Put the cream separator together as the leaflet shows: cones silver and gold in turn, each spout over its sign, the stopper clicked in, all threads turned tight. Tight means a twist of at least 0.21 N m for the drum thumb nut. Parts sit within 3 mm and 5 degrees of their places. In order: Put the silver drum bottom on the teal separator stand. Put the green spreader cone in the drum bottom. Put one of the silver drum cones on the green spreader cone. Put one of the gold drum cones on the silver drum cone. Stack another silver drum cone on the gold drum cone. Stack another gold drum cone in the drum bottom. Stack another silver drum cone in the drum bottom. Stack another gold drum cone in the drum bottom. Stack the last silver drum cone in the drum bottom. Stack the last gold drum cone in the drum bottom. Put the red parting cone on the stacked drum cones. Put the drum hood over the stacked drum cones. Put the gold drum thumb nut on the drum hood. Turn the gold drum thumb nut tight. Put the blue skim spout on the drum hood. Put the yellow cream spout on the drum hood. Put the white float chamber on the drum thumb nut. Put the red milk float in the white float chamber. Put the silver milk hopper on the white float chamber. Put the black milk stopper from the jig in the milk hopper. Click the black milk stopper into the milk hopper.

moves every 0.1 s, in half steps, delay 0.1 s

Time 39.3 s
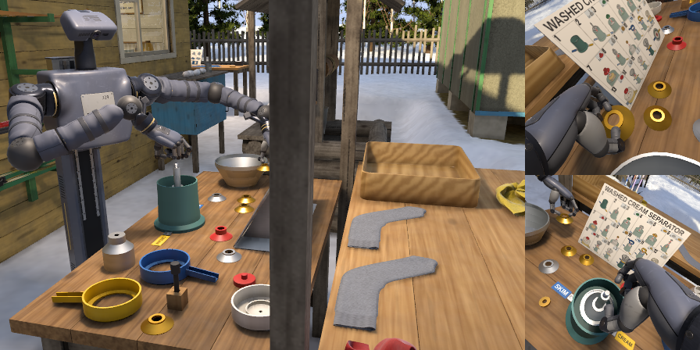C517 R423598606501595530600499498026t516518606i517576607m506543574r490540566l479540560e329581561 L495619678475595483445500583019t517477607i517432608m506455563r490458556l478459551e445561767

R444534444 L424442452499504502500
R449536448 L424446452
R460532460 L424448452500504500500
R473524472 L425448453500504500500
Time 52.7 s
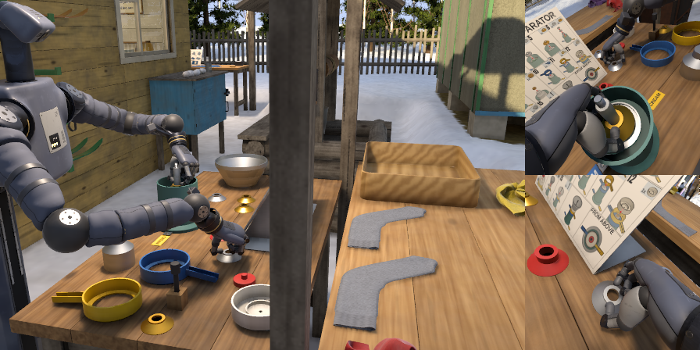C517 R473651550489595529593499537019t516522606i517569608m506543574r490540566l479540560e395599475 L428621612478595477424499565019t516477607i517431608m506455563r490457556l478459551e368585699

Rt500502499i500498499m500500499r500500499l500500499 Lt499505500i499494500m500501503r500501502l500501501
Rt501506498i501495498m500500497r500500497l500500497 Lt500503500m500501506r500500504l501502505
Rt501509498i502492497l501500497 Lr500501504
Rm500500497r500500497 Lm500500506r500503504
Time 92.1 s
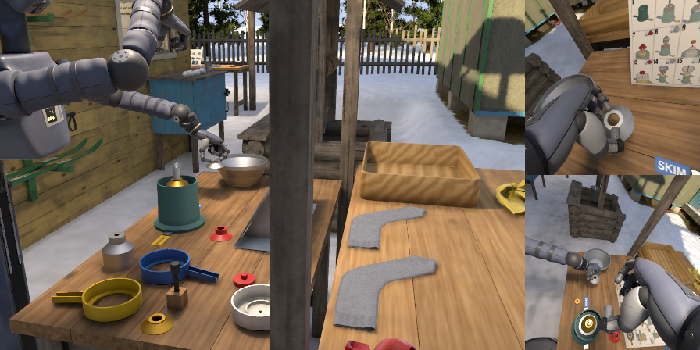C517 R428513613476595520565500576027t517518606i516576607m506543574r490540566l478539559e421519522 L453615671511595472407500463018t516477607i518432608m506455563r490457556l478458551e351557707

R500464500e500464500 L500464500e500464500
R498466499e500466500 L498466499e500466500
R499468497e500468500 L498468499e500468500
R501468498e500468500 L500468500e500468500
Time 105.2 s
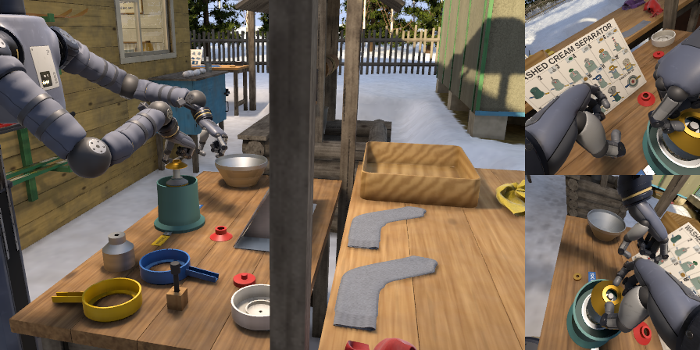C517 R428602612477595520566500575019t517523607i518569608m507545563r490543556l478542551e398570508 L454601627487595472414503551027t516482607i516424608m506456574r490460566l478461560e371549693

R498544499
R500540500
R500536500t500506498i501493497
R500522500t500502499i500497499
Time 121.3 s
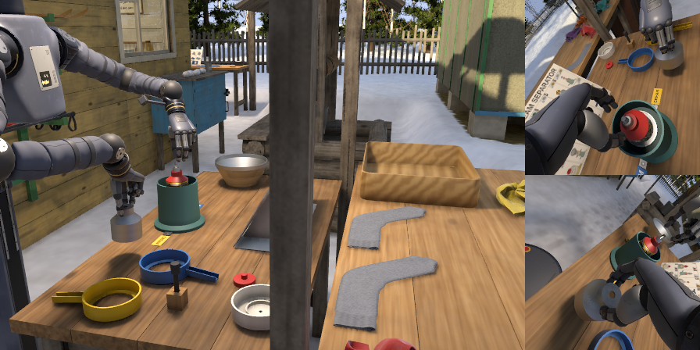C517 R405610556500600500506500600038t515519624i524572625m506573625r490542556l478542551e376557458 L433596617496600497454501589045t515483625i524424625m506423625r490460566l478461560e371542697

R529432574500504500500r500501499 L553542568501510498500
R531434575500504500500 L541554572501510498500
R531434575500506500500 L519564571501510498500
R530434576500506500500 L498568569501510498500
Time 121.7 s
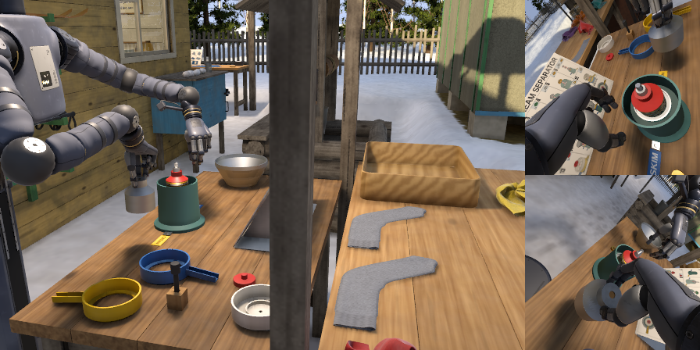C517 R412595572499600500510500599038t515519624i524572625m507573625r490543556l478542551e390560472 L442607632497600498461501592045t515483625i524424625m506423625r490460566l478461560e370544696

R532436578501504498500 L473572564502510497500
R531440579501504498500 L456572557502510497500
R531442579500506500500 L444572549501510498500e464502514
R532444580500506500500 L443572541501510498500
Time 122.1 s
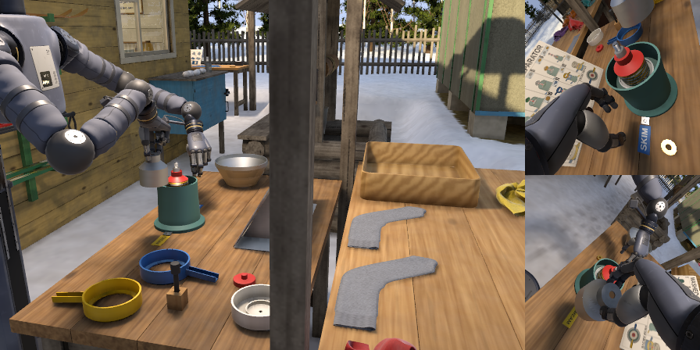C517 R418584587500600500513500599038t515519624i524572625m507573625r490543556l478542551e403558490 L436620643498600499467501594045t515483625i524424625m506423625r490460566l478461560e363546699

R535450583 L445574535502510497500
R534458584501504498500 L451574529501510498500
R531474575501506498500 L465564519501508498500
R524498560 L482550509501506498500
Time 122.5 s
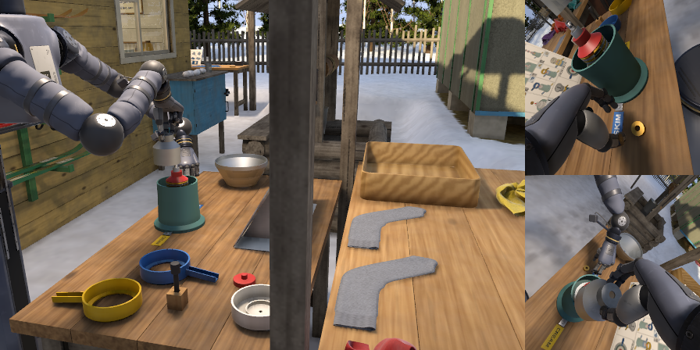C517 R425574605500600500517500599038t515519624i524572625m507573625r490543556l478542551e411552509 L424636651500600500474500597045t515483625i524424625m506423625r490460566l478461560e357550699

R516526537 L492532502
R506552516500502500500
R501560503
R498554499t502511498
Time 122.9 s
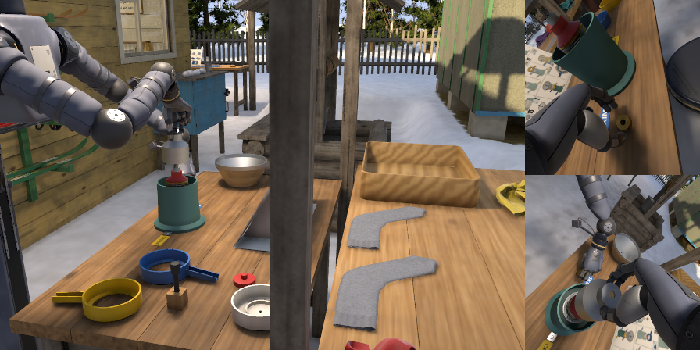C517 R428581612499600499519501598038t515519624i524572625m507573625r490543556l478542551e409556513 L423642651500600500476500597045t515483625i524424625m506423625r490460566l478461560e357552697

R499534497
R500514500
hold
hold
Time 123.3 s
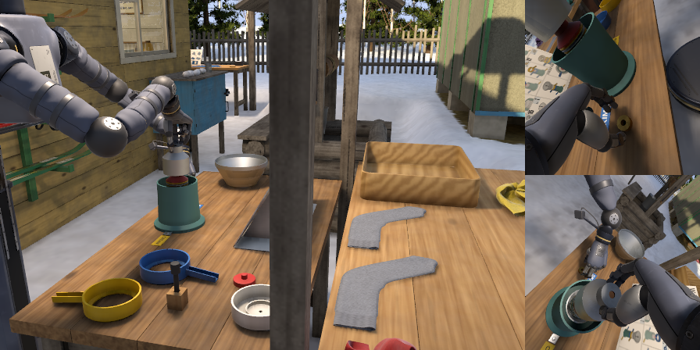C517 R428587612500600500519500598038t516519624i524572625m507573625r490543556l478542551e408558513 L423642651500600500476500597045t515483625i524424625m506423625r490460566l478461560e357552697

R498498499
hold
hold
R499498497
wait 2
R500502500 L500502500
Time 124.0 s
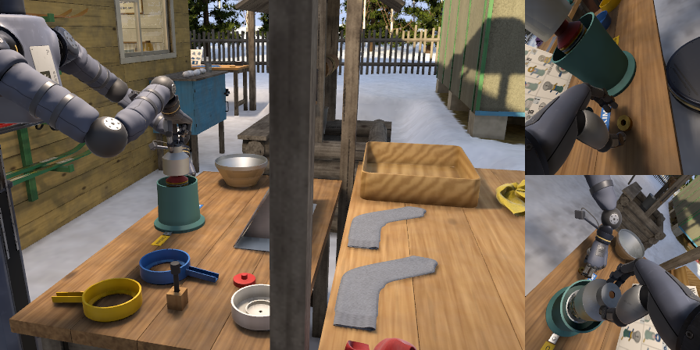C517 R428587612500600500519500598038t516519624i524572625m507573625r490543556l478542551e408558512 L423642651500600500476500597045t515483625i524424625m506423625r490460566l478461560e357552697

R498514499501500498500 L500518500
R496530499499500497500t500511498 L501534498
R497536498 L501536498
R498536499 L500530500
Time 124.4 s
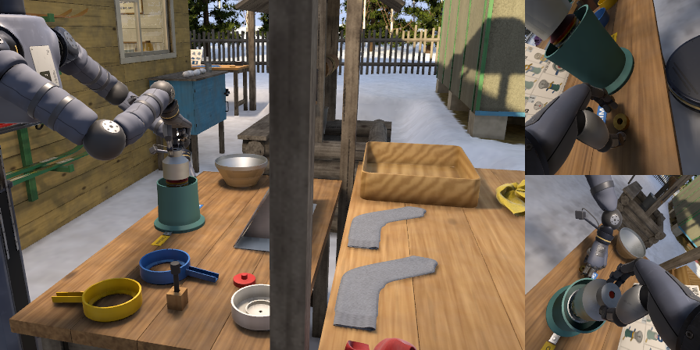C517 R427593611501600500519500598038t516519624i524572625m507573625r490543556l478542551e406560512 L423648651500600500476500597045t515483625i524424625m506423625r490460566l478461560e358556695

R500542500 L500518500
R500546500
R498542499 L500500500
R500534500
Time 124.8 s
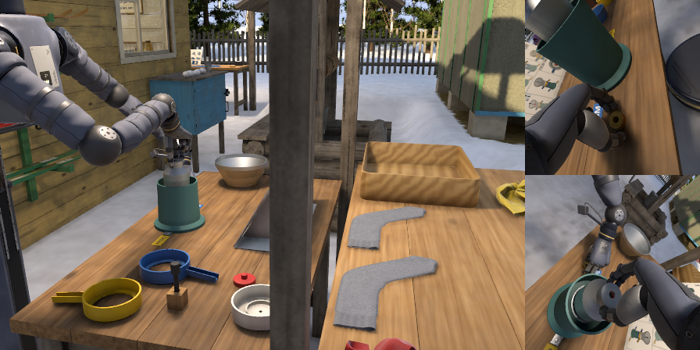C517 R427602611501600500519500598038t516519624i524572625m507573625r490543556l478542551e404564512 L423650651500600500476500597045t515483625i524424625m506423625r490460566l478461560e358557694

R500520500
hold
hold
R500500500t500508499i499496500m500496499 Lt500496500i500504500m500504500
Rt500503500i500499500m500498500 Lt500495500i500505500
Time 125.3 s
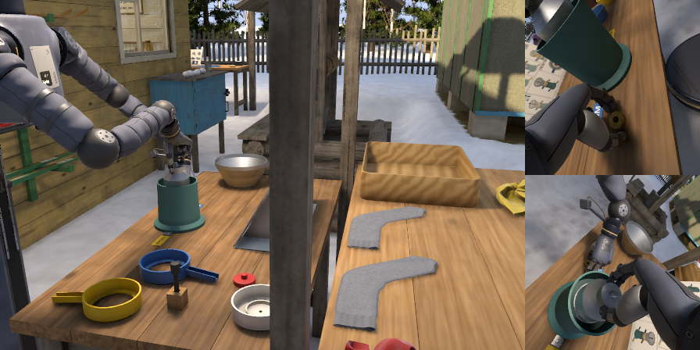C517 R427605612501600500519500598039t516519624i524573625m507573625r490543556l478542551e403564512 L423650651500600500476500597043t515483625i524424625m506424625r490460566l478461560e358557694

Rt500499500i500501500m500501500 Lt500495500i500505500m500504500
Rt500498500i500502500m500502500 Lt500495500i500505500m500504501
Rt500497500i500503500m500503500 Lt500495500i500505500m500504501
Rt500496500i500504500m500504500 Lt500495500i500506500m500505500
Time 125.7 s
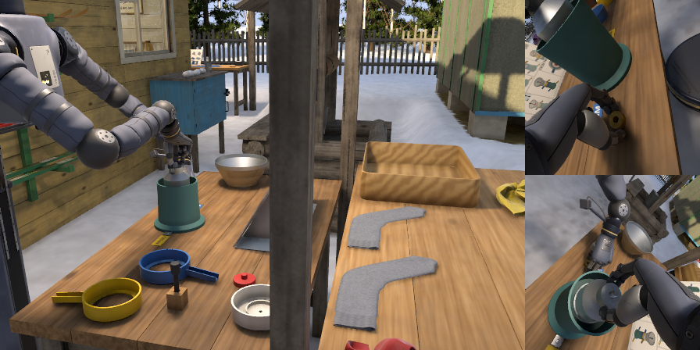C517 R427605612501600500519500598043t515517624i524575625m507575625r490543556l478542551e403565512 L423650651500600500476500597032t515477625i524431626m506429626r490460566l478461560e358557694

Rt500495500i500506500m500506500r500499504l500498504 Lt500495500i500506500m500506500
Rt500497500i500505500r500499503l500499503 Lt500499500i500501500m500506500
Rr500498507l501498506 Lm500505500
Rr500499504 Lm500506499
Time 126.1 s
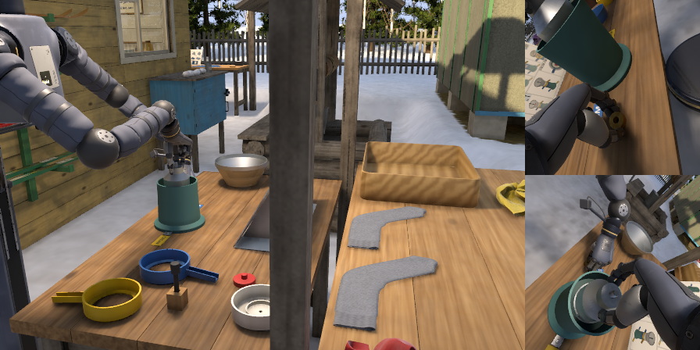C517 R427605612501600500519500598053t515513625i524580625m507580625r490542559l478540554e403564512 L423650651500600500476500597027t515476625i524433626m506435626r490460566l478461560e358557694

Rl500500503 Lt500494499i499505499m500502499
Rr500500502l500500502 Lt500489498i499507499m500503499r500500498l500499498
Rr500499503 Lt500488497m500503498r500500497l501500497
Rr500500502 Lt501487497l501499497
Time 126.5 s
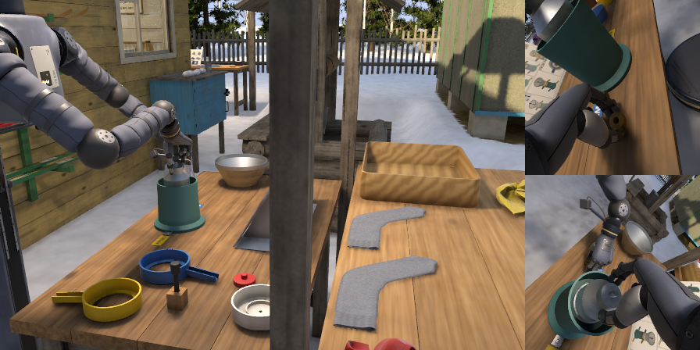C517 R427605612501600500519500598053t515512624i524581625m507581625r490540564l478539558e403564512 L423650651500600500476500597025t515475625i524434626m506436626r490460564l478461558e358557694

Rr500500502l501500501 Li499506498m500504498r500500497l501499497
Lt502487497i499507498m500505498r500500497
Ll500500498
Rl500500501 Lr500500497l500500498
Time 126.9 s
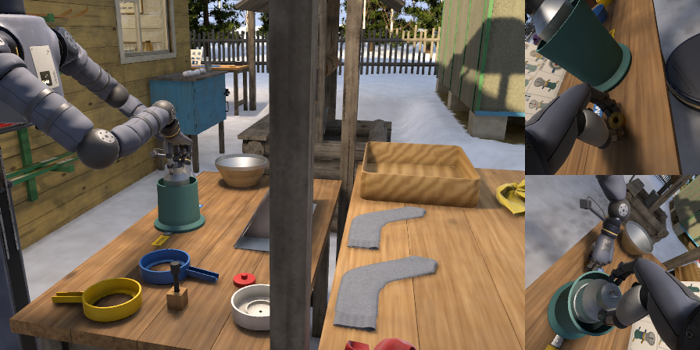C517 R427605612501600500519500598053t515512624i524581625m507581625r490540566l479539559e403564512 L423650651500600500476500597024t515475625i524434626m506436625r490460561l479460555e358557694

Ll500500498
hold
Lr500499498l500499498
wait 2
R500476500 L498480499500496500500r499499499l500499499
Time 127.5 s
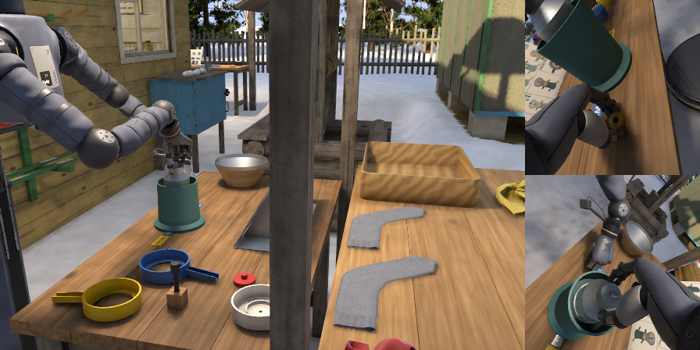C517 R427604611501600499519500598053t515512624i524581625m507581625r490540566l479539560e403564512 L423650651500600500475500597024t515475625i524434626m506436625r490459557l478459552e358557694

R501450498 L498456499500490500500e492466526
R501440491501504498500 L501438498500480500500
R500446478500508500500e515480479 L501432498500472500500t502487497r500499499
R501470452500512500500 L501426496500466500500
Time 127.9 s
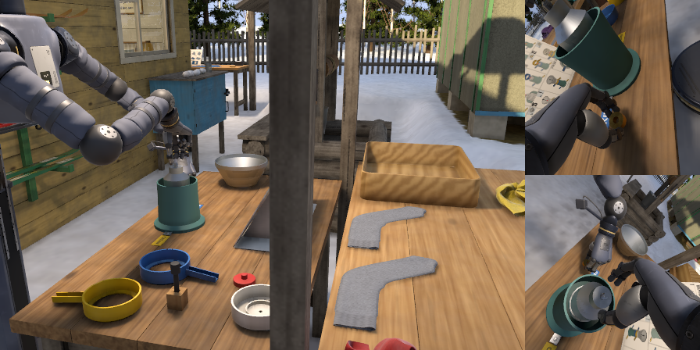C517 R428594610501600500522500598053t515512625i524581625m507581625r490540566l479539560e406561510 L423638651500600500463500593024t515475625i524434626m506436625r490458556l478458551e355548700

R504496427500516500500 L501424491500464500500
R505520409500520500500 L502422487500464500500
R505534401502522501500 L503422485500464500500
R504544403501524503500 L502424482499464502500
